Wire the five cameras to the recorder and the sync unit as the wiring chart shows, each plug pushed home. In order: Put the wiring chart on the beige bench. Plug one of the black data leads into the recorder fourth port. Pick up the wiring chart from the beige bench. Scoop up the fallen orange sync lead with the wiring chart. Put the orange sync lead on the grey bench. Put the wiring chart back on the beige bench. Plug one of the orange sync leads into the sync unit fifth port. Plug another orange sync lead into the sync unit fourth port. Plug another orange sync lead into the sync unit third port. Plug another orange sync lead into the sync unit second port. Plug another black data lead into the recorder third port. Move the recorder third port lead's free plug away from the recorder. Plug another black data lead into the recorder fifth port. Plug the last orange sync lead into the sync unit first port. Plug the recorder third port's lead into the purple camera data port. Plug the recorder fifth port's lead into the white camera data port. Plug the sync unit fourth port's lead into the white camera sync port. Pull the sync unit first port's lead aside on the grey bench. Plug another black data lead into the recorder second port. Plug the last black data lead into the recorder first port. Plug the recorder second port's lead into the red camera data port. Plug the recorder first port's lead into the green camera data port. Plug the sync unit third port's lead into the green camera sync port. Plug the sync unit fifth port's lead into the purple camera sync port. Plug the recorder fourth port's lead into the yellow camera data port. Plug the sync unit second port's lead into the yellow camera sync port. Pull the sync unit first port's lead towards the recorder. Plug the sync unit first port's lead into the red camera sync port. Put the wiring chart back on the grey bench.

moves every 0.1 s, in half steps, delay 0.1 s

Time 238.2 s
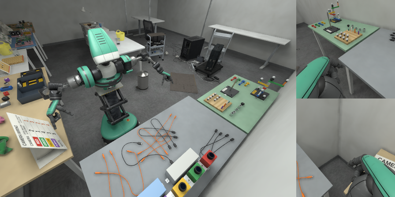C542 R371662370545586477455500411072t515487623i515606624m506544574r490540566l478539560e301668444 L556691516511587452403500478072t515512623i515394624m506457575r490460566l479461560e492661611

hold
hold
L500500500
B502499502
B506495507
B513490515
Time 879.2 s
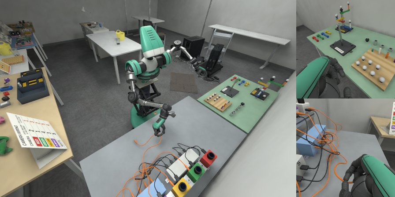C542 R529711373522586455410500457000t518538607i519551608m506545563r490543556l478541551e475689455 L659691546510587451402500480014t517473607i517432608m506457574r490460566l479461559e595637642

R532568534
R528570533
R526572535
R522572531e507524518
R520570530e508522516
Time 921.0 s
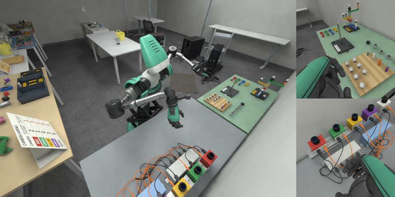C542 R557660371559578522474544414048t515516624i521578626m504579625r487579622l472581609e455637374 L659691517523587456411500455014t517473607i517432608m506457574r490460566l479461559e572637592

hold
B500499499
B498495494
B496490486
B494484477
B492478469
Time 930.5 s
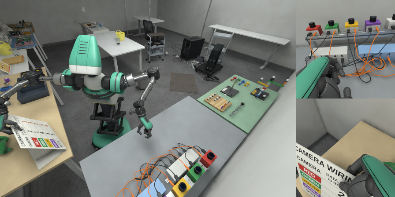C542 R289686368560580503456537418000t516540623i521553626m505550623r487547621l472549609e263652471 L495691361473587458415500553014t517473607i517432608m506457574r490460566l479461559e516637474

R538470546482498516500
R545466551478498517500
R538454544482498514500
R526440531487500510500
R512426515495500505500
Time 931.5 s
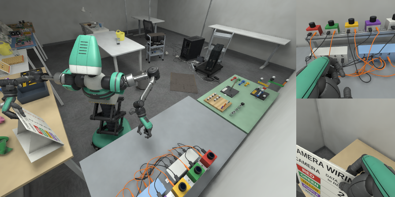C542 R299662379547588488453514413000t516539624i521552626m505550623r488547622l472549609e263654480 L495691361474587458415500553014t517473607i517432608m506457574r490460566l479461559e516637474

hold
hold
B499501500
R500498500 B498503502
B496507505
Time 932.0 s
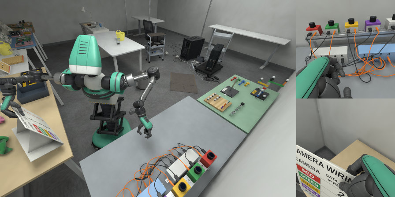C542 R299661379547587488453514413000t516539624i521552626m505550623r488547622l472549609e263653480 L495691361474587458415500553014t517473607i517432608m506457574r490460566l479461559e516637474

B494511508
B491516510
B489520512
B487524515
B485527518
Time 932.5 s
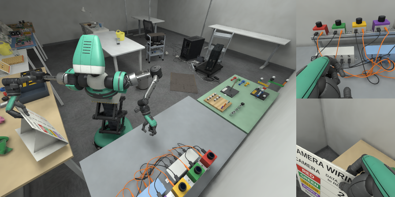C542 R308661379547587490455514412000t516539624i521552626m505550623r488547622l472549609e270653479 L505691366475587457414500551014t517473607i517432608m506457574r490460566l479461559e523637480

B483530520
Rt502534482m500491495 B481533522
B479537524
B477540526
B475542527
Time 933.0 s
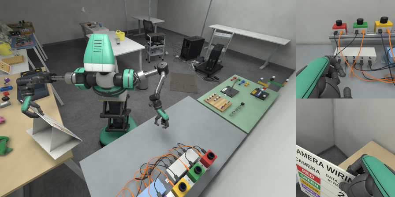C542 R332661380548587493462514409000t516539624i521552626m503549623r488547622l472549609e287653477 L529691381478587455411500545014t517473607i517432608m506457574r490460566l479461559e539637496

B474544529
B473546530
B472548531
B471549532
B471551533
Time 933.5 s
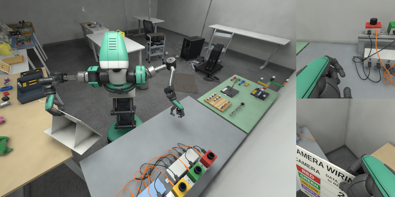C542 R367661386548587498471514405000t516539624i521552626m503549623r488547622l472549609e312653477 L562691406482587453407500536014t517473607i517432608m506457574r490460566l479461559e560637522

B470551533
B470552533
B470551534
B470551534
B470550533
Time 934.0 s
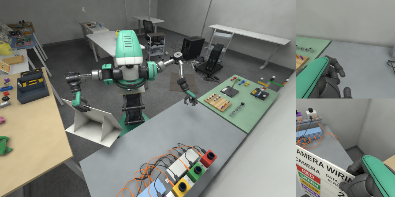C542 R405661396548587504482514403000t516539624i521552626m503549623r488547622l472549609e340653480 L597691439488587452403500525014t517473607i517432608m506457574r490460566l479461559e582637553

B471550532
B472548531
B473547530
B474545529
B475543528
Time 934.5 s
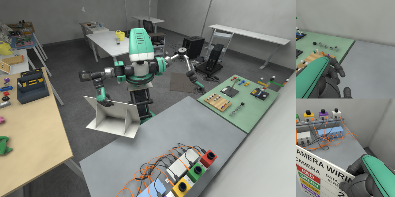C542 R441661410547588509493514401000t516539624i521552626m503549623r488547622l472549609e367653486 L627691474493587451401500514014t517473607i517432608m506457574r490460566l479461559e599637585

B476540527
Rm502491494 B478537525
B480534522
B483531520
B485528518
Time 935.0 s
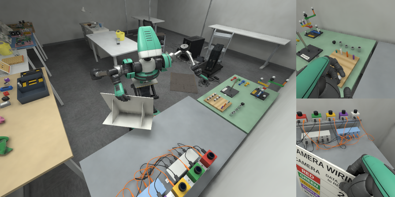C542 R469661424547588513502514401000t516539624i521552626m504549623r488547622l472549609e388653493 L648691504498587450400500505014t517473607i517432608m506457574r490460566l479461559e610637613

B486525516
B488521513
B491517511
Rt502533483i497473486 B493512508
R497500496500500500500 B495508505
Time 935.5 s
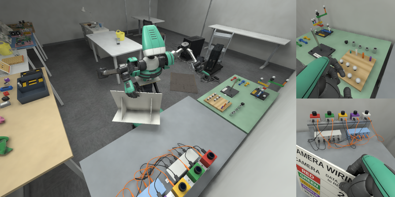C542 R484661433546588515507514401000t516539624i521552626m504549623r488547622l472549609e400653498 L659691523500587450400500499014t517473607i517432608m506457574r490460566l479461559e615637629

B498504503
B501503505
B504505514
B508509526
B511513539
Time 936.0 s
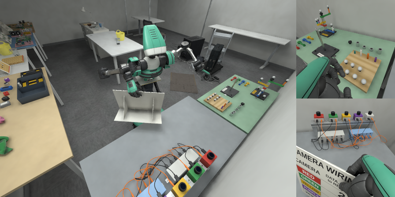C542 R489661434546587517510514401000t516539624i521551626m504549623r488546621l472549609e404653497 L662690528502587450400500497014t517473607i517432608m506457574r490460566l479461559e616637634

B514517551
R504498500 B517521562
B520524571
B522526577
B523528582
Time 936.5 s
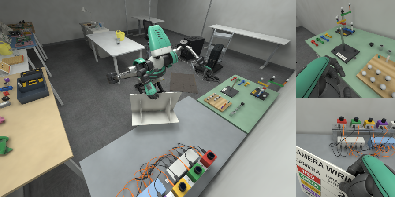C542 R527661431542587525527514405000t516539624i521551626m504549623r488546621l472549609e431653477 L679690555511587451402500479014t517473607i517432608m506457574r490460566l479461559e615637650

B523529584
B522529584
B522528581
B521526576
B520524570
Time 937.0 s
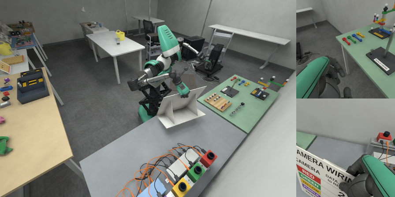C542 R585661440533588535553514416000t516539624i521551626m504549623r488546621l472549609e480653457 L696691602524587456412500452014t517473607i517432608m506457574r490460566l479461559e607637675

B517520561
B514517551
B511513538
B508509525
B504504512
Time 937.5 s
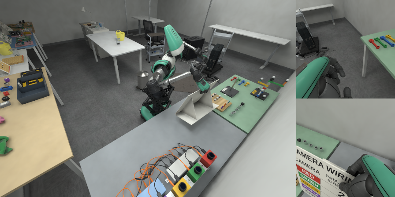C542 R623661455525588541569514429000t516539624i521551626m504549623r488547622l472549609e516653451 L700691637532587462423500436014t517473607i517432608m506457574r490460566l479461559e597637690

hold
hold
hold
hold
hold
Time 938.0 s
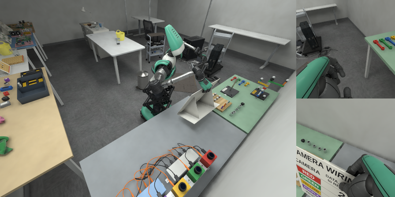C542 R626661457525587542570514430000t516539624i521551626m504549623r488546621l472549609e520653451 L699690640533587463425500434014t517473607i517432608m506457574r490460566l479461559e596637692

R498496490
R496496476500498500500
R499496459
R506496449
R512494433500498500500
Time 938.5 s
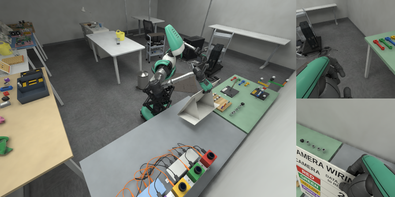C542 R626661453524588542571514431000t516539624i521551626m504549623r488546621l472549609e520653451 L699691640533587463425500434014t517473607i517432608m506457574r490460566l479461559e596637692

R514500422
R506532434498498501500
R499564457
R500582474503500503500
R510578474509500505500
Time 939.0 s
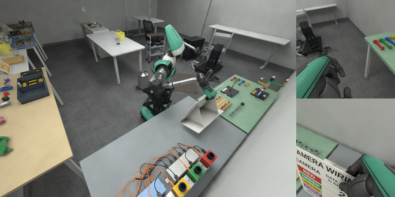C542 R628667438523588542572514432000t515539624i521551626m504549623r488546621l472549609e522653451 L699691640533587463425500434014t517473607i517432608m506457574r490460566l479461559e596637692

R526558460518500512500
R538540446522500516500
R538526446522502516500
R529522457516502512500e566478491
R519514470513500510500e550484495
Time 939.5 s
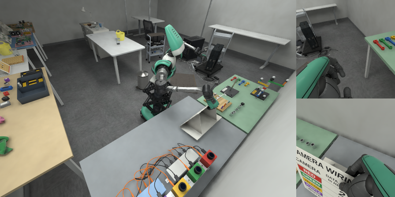C542 R634681428514582555570531436000t515538624i521551626m504549623r488547622l472549609e532651448 L699691640533587463425500434014t517473607i517432608m506457574r490460566l479461559e596637692

R515510478510500507500e541486499
R508506488
hold
hold
hold
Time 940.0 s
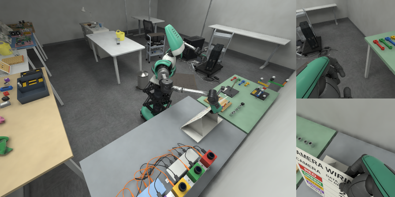C542 R637683423510579561568539438000t515538624i521551626m504549623r488547622l472549609e541649448 L699691640533587463425500434014t517473607i517432608m506457574r490460566l479461559e596637692

hold
hold
R500498500501500502500
R501498502
hold
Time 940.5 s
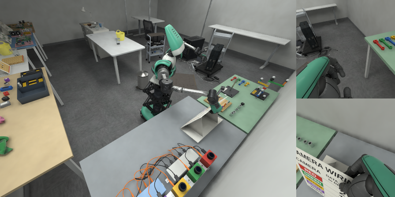C542 R637683423510579561568539438000t515538624i521551626m504549623r488547622l472549609e541649448 L699691640533587463425500434014t517473607i517432608m506457574r490460566l479461559e596637692

hold
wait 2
R498502501
R498508501
R498512501
R500512500
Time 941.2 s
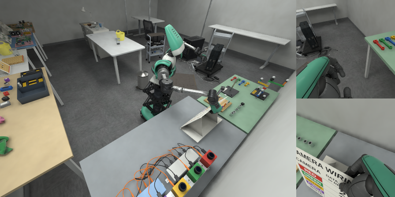C542 R637684423510579561568539438000t515538624i521551626m504549623r488547622l472549609e541649448 L699691640533587463425500434014t517473607i517432608m506457574r490460566l479461559e596637692

R500512500
R500512500
R498512501
R500498500
R500498500
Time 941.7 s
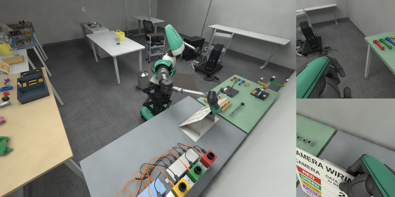C542 R637687423510578561568540438000t515538624i521551626m504549623r488546621l472549609e541650448 L699691640533587463425500434014t517473607i517432608m506457574r490460566l479461559e596637692

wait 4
Rt502530486i497476487m501492496r500497498
R501500502t500514495i499489495m501497498r500499499
Rt500499500i499500500m500501500r500501500
Ri499501500l500501500
Rt500499500i500501500m499502500r500502500l500502500
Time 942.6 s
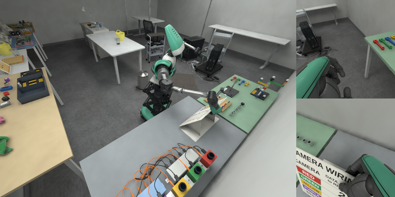C542 R638686423510579561568540438000t515537624i521552626m504550623r488547621l472549609e541649448 L699691640533587463425500434014t517473607i517432608m506457574r490460566l479461559e596637692

Rt500498500i500502500m500502500r500502500l500503500
Rt500497500i500504500m500504500r500504500l500505500
Rt500491499i500515500m500511501r501510500l499515501
Rt500487500i500517500m500514502r500520500l500517500
Rt500484500i500517499m500515501r500524501l500520500
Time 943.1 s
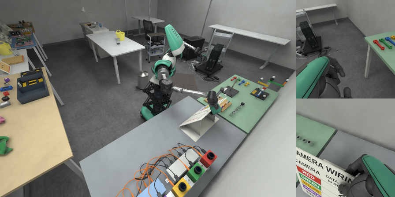C542 R638687423510579561568540438009t515533624i521558626m504555623r488552621l472556609e541650448 L699691640533587463425500434014t517473607i517432608m506457574r490460566l479461559e596637692

Ri500512499m500515501r499517500l501514500
Rt500494500r499510500l501510500
Ri500503500m500507501
hold
hold
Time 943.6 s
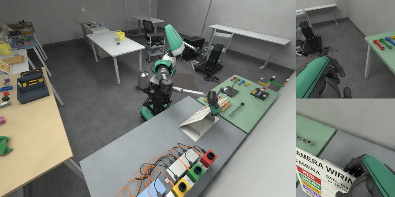C542 R638687423510579561568540438043t515517624i521576625m504575625r487576622l472578609e541650448 L699691640533587463425500434014t517473607i517432608m506457574r490460566l479461559e596637692

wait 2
R499494498
R501490497
R506478493
R508468488
R512454482
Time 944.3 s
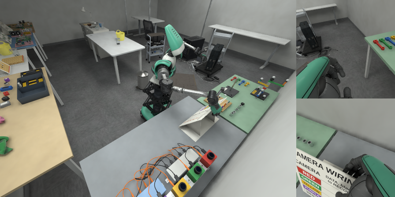C542 R638685423510579561568540438044t515517624i521576625m504576625r487577622l473578609e542649448 L699691640533587463425500434014t517473607i517432608m506457574r490460566l479461559e596637692

R515444478
R516438478
R516436478
R512452484
hold
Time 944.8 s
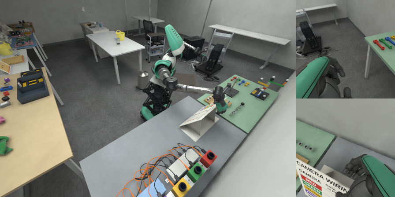C542 R641671417510578561568540438044t515517624i521576625m504576625r487577622l473578609e552644450 L699691640533587463425500434014t517473607i517432608m506457574r490460566l479461559e596637692

hold
hold
hold
R500498500
R499500498
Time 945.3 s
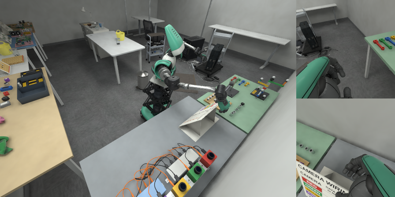C542 R642669417510578561568540438044t515517624i521576625m504576625r487577622l473578609e554643450 L699691640533587463425500434014t517473607i517432608m506457574r490460566l479461559e596637692

hold
hold
hold
R490472502498506496500
R476444506496512495500
R459418511490524491500
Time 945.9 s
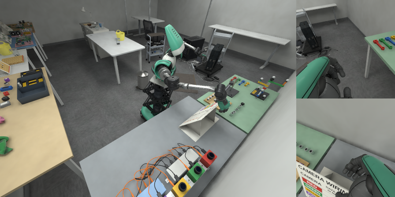C542 R641666416512579560567539436044t515517624i521576625m504576625r487577622l473578609e553643450 L699691640533587463425500434014t517473607i517432608m506457574r490460566l479461559e596637692

R447414514487532490500
R436420517484538488500
R430438520482542488500
R428462521481544491500
R427484523482544493500
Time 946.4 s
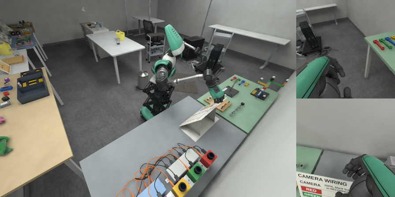C542 R627648420536584542546523414044t515517624i521576625m504576625r487577622l473579609e532644449 L699691640533587463425500434014t517473607i517432608m506457574r490460566l479461559e596637692

R427508523481542495500
R429528522481542495500
R433546521479542498500
R439560520482538499500e443558525
R451562517487526501500e456552524
